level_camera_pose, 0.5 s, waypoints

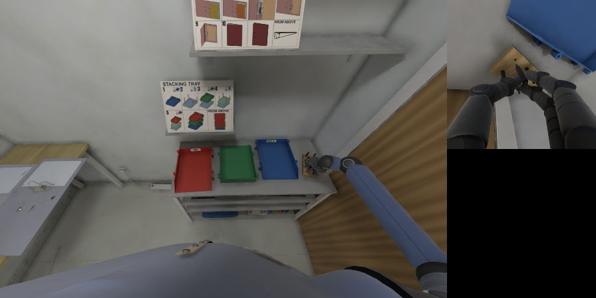R 607 883 557, 24 86 44, -44 -31 84, 0, tips 0 -11 176, 15 16 178, -15 7 177. Base. Camera 980, 0 78 63, 100 1 0
R652721389524586544456469584000t500500500i500500500m500500500 B500500500

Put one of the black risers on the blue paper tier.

R652718389524586544456470584000t500509497i500489496m500496498
